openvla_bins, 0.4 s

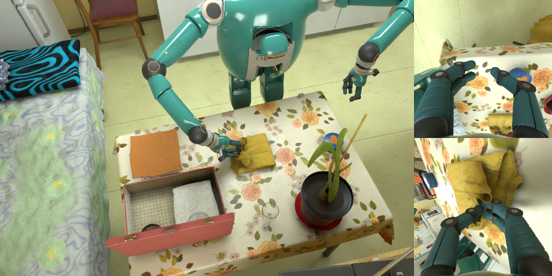R 128 56 1438, 70 29 66, -69 50 52, 0, tips 0 -7 145, 12 5 147, -12 6 145. L 614 -185 1452, 5 56 83, 13 82 -56, 26, tips 0 22 145, 12 -21 146, -12 -21 147. Base. Camera 1290, -5 -55 -84

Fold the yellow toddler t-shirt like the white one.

127 130 131 128 127 128 0 128 128 128 128 128 128 128 128 128 128 128 128 128 128 128 52 128 128 128 128 128 128 128 128 128 128 128 128
